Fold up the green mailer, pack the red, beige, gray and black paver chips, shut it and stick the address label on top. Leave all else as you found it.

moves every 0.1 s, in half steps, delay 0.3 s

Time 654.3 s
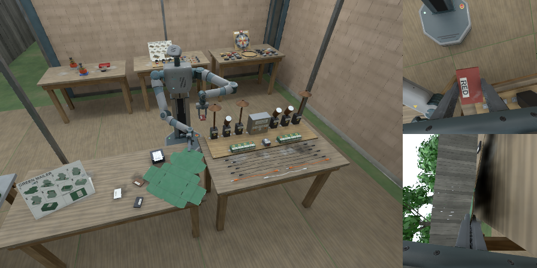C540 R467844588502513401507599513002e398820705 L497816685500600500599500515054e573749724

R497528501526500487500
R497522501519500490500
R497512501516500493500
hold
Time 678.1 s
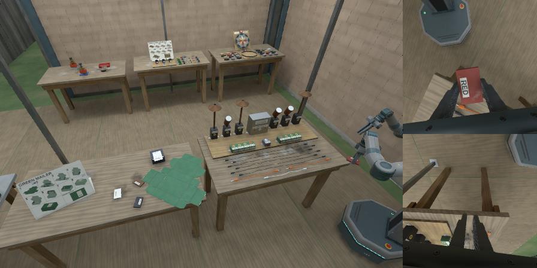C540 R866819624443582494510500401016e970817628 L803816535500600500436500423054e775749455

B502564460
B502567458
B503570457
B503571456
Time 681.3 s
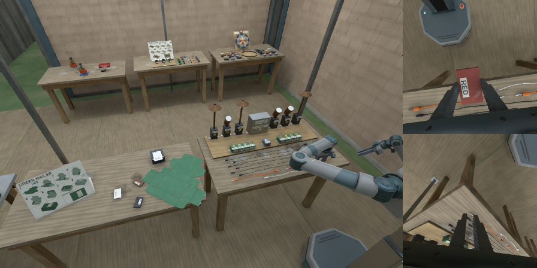C540 R828819558450582529450500413016e914817498 L725816522500600500403500475054e654749474

B496543494
B495547494
B494550494
B495554493
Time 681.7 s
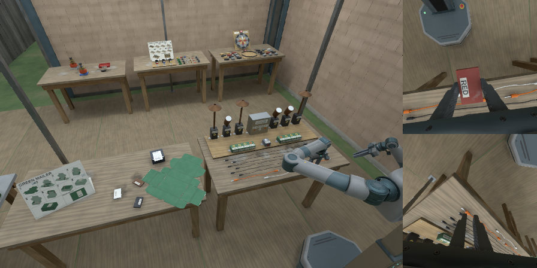C540 R814819552451582529449500414016e900817491 L710816517500600500403500476054e641749471

B495556493
B494559492
B493561492
B494564492
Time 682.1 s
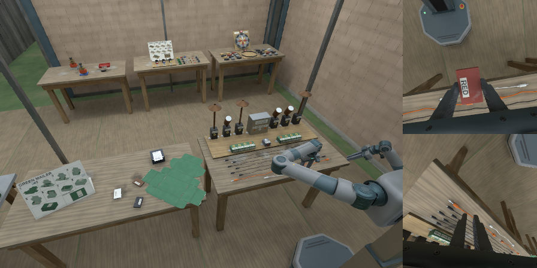C540 R796819543451582530447500415016e882817482 L692816510500600500402500478054e622749467

B494566492
B493568491
B493570491
B493572491
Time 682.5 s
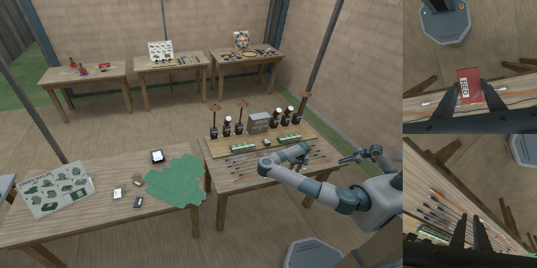C540 R774819534452582532445500416016e859817471 L669816504500600500402500480054e598749462

B493573490
B492574490
B492575491
B492576491
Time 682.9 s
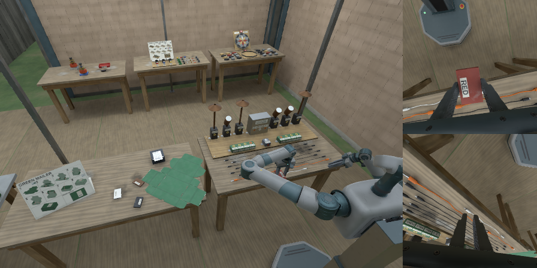C540 R749819524453582533443500418016e832817459 L643816497500600500401500483054e571749457

B493576490
B493577490
B493577490
B492576490
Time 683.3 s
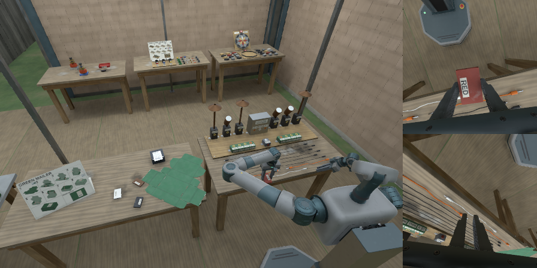C540 R721819514454582534441500419016e803817447 L615816490500600500401500486054e542749452

B492576490
B492576490
B493575490
B493573491
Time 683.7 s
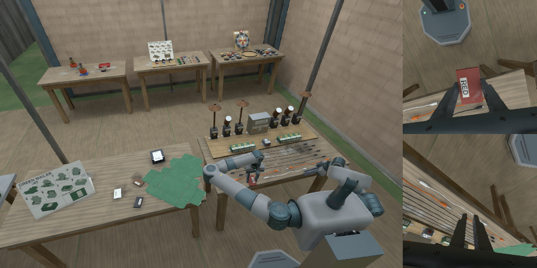C540 R693819505455582536438500421016e773817435 L586816484500600500401500489054e513749448

B493572491
B493571491
B493570491
B493568491
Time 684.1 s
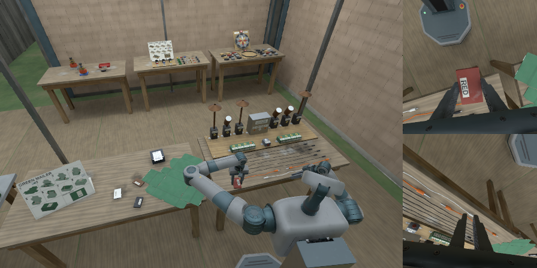C540 R666819497456582537436500423016e743817425 L558816479500600500400500492054e484749445

B494566491
B494563492
B494561492
B494558492
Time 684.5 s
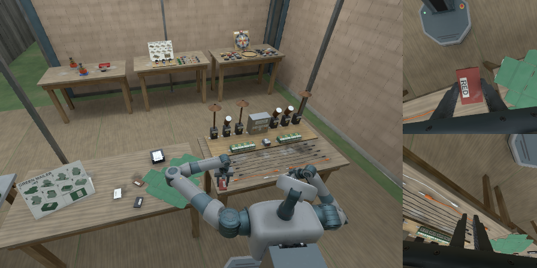C540 R643819491457582538434500425016e715817416 L535816476500600500400500494054e456749443

B494555493
B494552494
B495549494
B496546494
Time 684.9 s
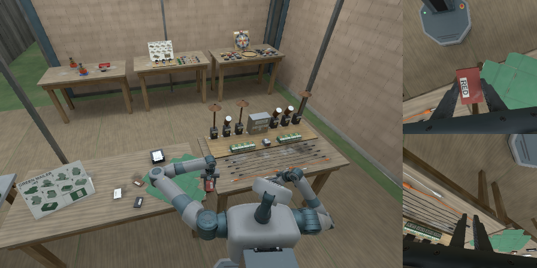C540 R618819485458582539432500426016e691817409 L509816473500600500400500497054e432749443

B496543494
B496539495
B496536495
B497532496
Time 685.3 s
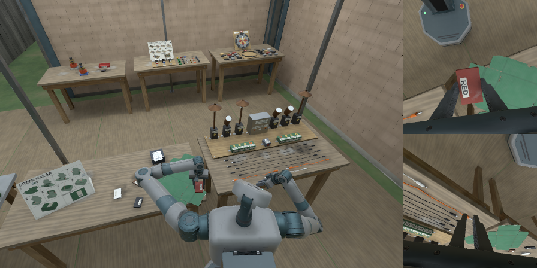C540 R599819481459582540431500428016e671817403 L491816471500600500400500499054e413749442

B497528496
B497524497
B498520497
B499516498
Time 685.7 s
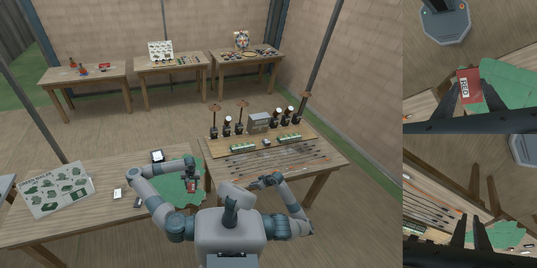C540 R586819479459582540430500429016e656817399 L477816469501600500400501500054e398749442

B499512499
B499508499
hold
B500503499
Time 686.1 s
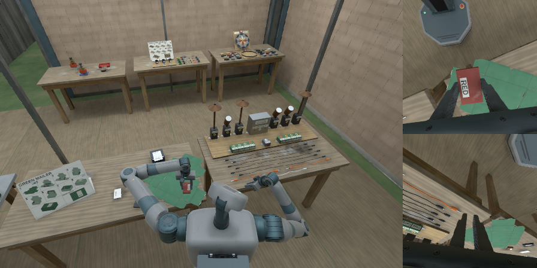C540 R580819477460582541429500429016e647817397 L471816469501600500400501501054e390749442

B500508497
B501516493
B503524489
B504531486
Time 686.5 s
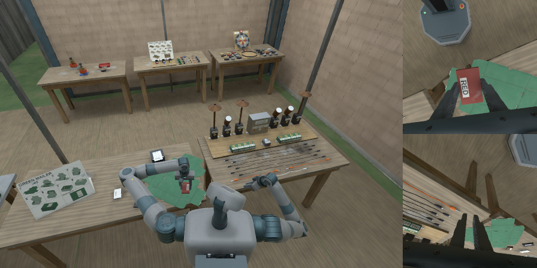C540 R578819477459582541429500429016e645817397 L469816469500600500400500501054e388749442

B504538483
B505544480
B506549477
B506554474
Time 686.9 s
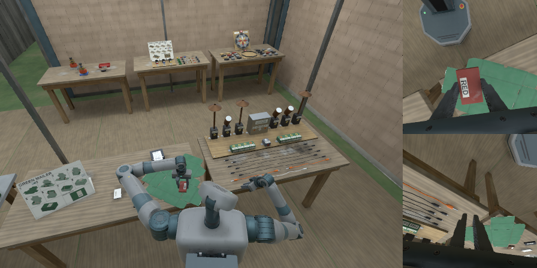C540 R573819476461582542427500431016e637817394 L464816471500600500400500504054e382749447

B507559472
B508564471
B508567469
B508569468
